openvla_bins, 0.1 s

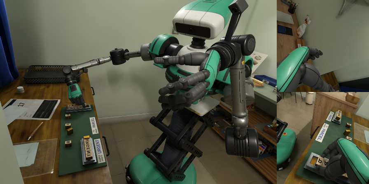R -334 76 1025, 22 80 55, 34 47 -81, 12, tips 16 28 124, 15 64 125, 7 45 63, -10 42 56, -22 42 51. L 49 -35 345, -99 11 9, -1 -66 75, 96, tips 15 12 123, 21 -106 124, 4 -106 125, -13 -107 122, -28 -104 102. Base. Camera 1364, 12 -89 -45

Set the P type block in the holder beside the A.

128 127 128 128 128 128 35 128 127 128 128 129 128 128 128 128 128 128 128 128 128 128 128 128 128 128 128 128 255 128 128 128 128 128 128 128 128 128 128 128 128 128 128 128 128 128 128
